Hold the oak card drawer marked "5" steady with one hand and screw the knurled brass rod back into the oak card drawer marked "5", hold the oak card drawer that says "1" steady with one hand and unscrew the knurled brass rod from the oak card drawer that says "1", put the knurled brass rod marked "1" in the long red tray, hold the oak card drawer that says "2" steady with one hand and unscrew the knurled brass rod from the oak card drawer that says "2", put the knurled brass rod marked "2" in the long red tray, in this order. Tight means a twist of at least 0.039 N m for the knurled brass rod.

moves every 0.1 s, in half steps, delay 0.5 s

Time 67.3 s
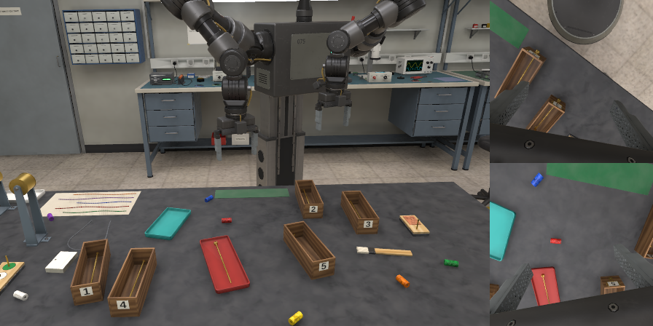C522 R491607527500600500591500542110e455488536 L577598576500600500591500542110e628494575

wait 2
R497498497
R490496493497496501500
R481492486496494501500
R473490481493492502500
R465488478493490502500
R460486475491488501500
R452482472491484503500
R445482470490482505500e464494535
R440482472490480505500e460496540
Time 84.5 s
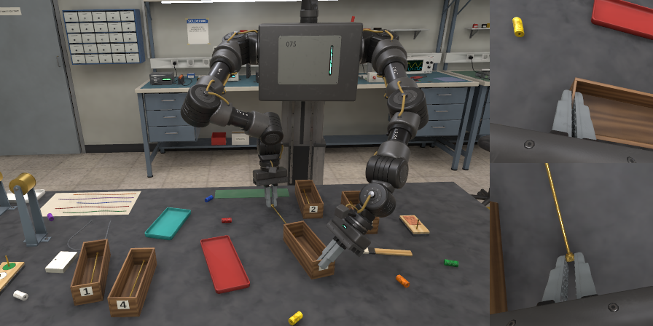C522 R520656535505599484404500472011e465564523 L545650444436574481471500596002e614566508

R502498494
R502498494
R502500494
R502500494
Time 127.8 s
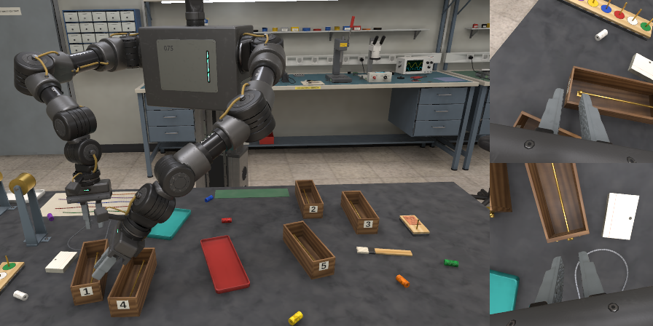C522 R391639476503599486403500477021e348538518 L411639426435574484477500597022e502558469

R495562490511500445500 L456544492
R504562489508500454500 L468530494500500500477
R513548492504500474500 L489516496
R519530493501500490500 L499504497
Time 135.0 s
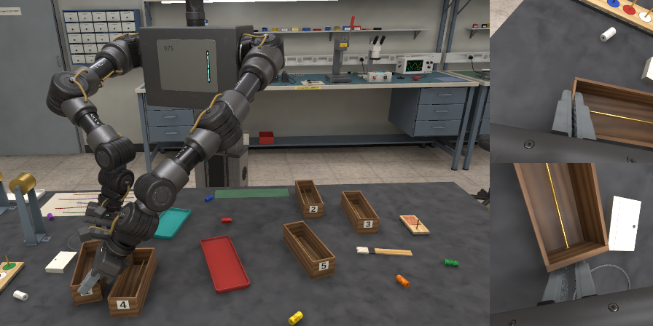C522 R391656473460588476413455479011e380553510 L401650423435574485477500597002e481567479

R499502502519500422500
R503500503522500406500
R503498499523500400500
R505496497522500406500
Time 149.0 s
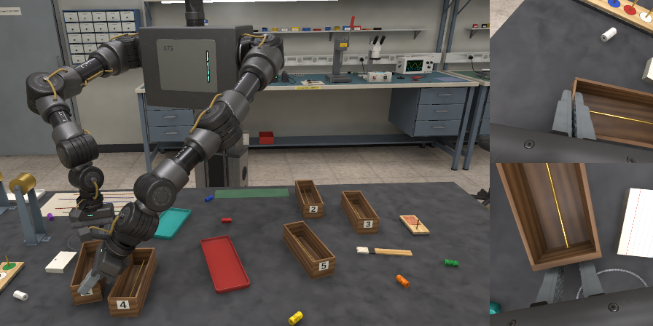C522 R391657473512599490403509477021e354552518 L401650423435575485477500597002e481568479

R500500500492500539500
R499502502485500567500e549458459
R497502501481500586500
R497502501478500596500
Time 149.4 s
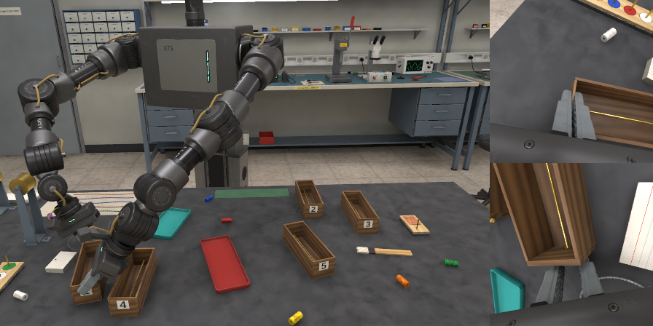C522 R392656473544590496412543479018e344558525 L401650423435574484477500597002e481568479

R496502499477498598500
R497500497481498580500
R499498497486498556500
R498498499493498529510
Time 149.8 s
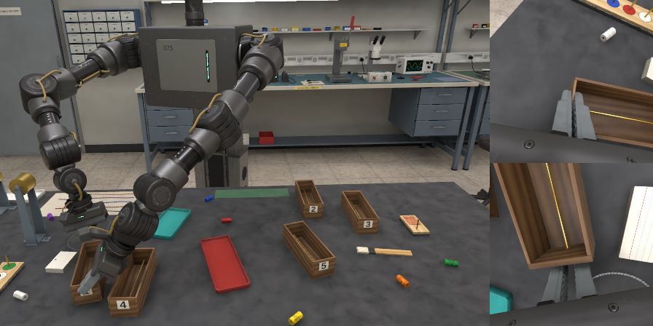C522 R392656473516598490403513477011e348554522 L401650423435575485477500597002e481568479

R497500501497500510500
R497502501502500486500
R499502502508500461500
R500502500517500434500
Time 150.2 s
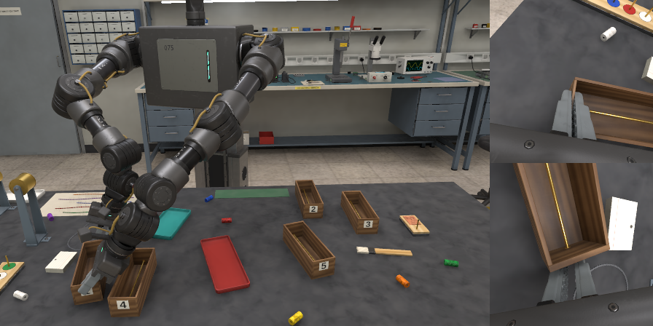C522 R391656473457587476415452479011e382555510 L401650423435574485477500597002e481567479

R502502501522500412500
R503498499523500402500
R504496499522500400500
R504494499518498418500
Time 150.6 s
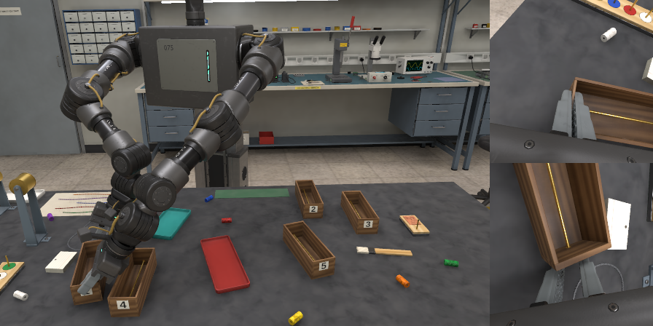C522 R391656473462590477412457479021e378554511 L401650423435574484477500597002e481568479

R503494499512498443500
R503496499505500470479
hold
R500500500496500511500
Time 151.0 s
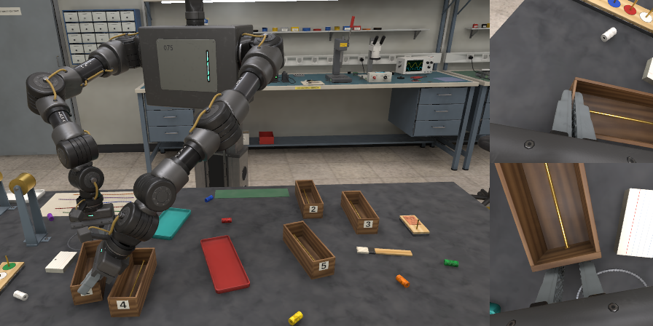C522 R391657473512599489403509477021e354552518 L401650423435575485477500597002e481567479

R500500500490500539500
R500502500485500567500e546458460
R499502502481500586500
R498502499478500596500
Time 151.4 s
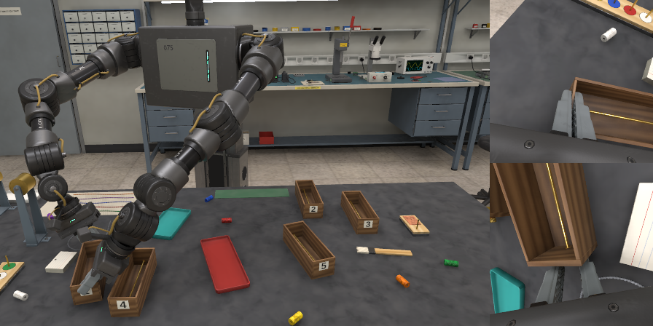C522 R392656473544590497412542479021e345558525 L401650423435574484477500597002e481568479

R496502499475498597500
R497500497481498580500
R499498497487498555500
R498498499493500527510
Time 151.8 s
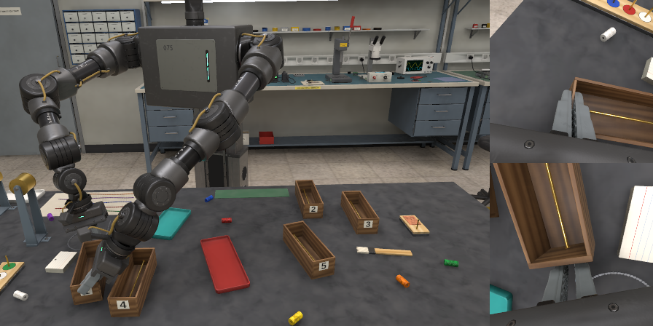C522 R391656473516598490403513477011e348554522 L401650423435575485477500597002e481568479

hold
R497502501502500486500
R501502503508500461500
R499502502517500434500
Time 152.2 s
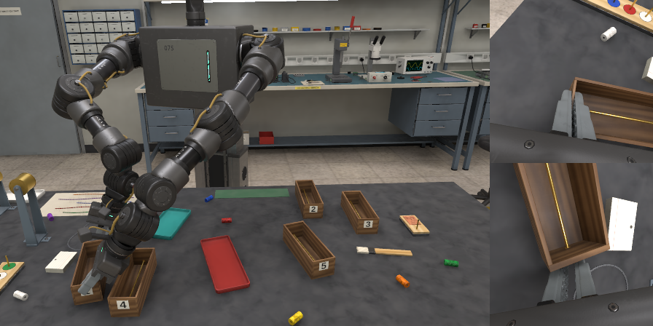C522 R391656473457587476415452479011e382555510 L401650423435575485477500597002e481568479

R502502501521500414500
R502500501523500402500
R504498499523500402500
R503494499518498418500
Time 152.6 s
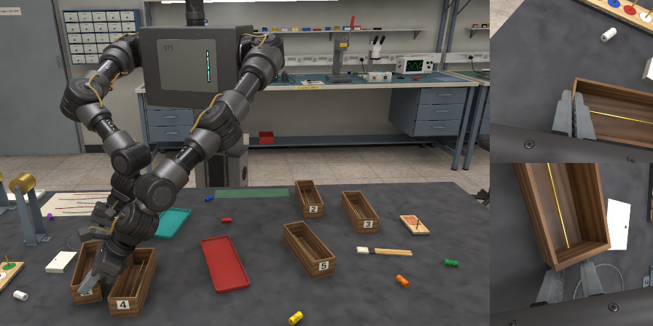C522 R391656473462590477412458479021e377554511 L401650423435574485477500597002e481568479

R503494497510498442500
R503494499504500468479
R502498501501500490500
R500500500496500513500
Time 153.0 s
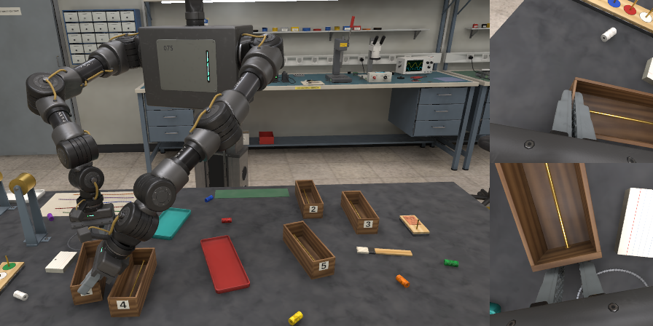C522 R391657473512599490403509477021e354552518 L401650423435575485477500597002e481567479

R500502500492500539500e519470479
R500502500486500565500
R497504501481500586500
R496504501478500596500
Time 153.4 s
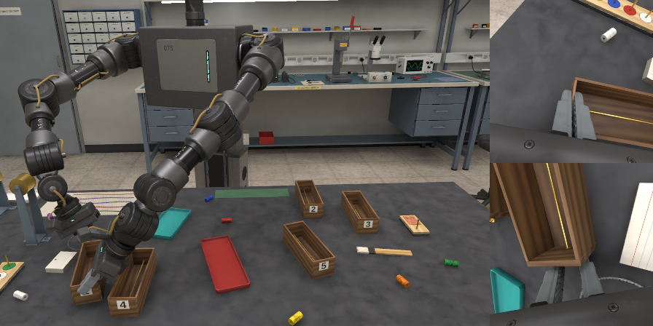C522 R392656473544589496412543479019e344558525 L401650423435574485477500597002e481568479

R496504499478500596500
R499500497481498580500
R501500498487498555500
R498500499493498529500
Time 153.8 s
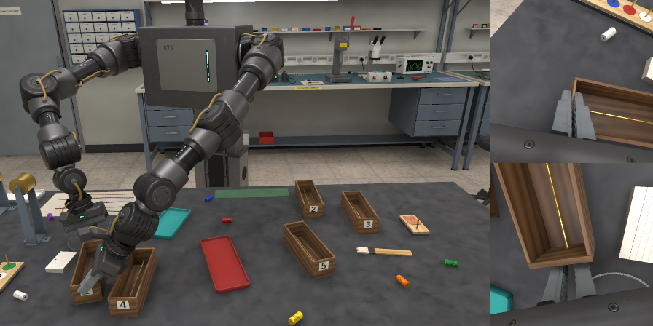C522 R391656473516598490404513477011e348553521 L401650423435575485477500597002e481568479

R497500501496500511500
hold
hold
hold
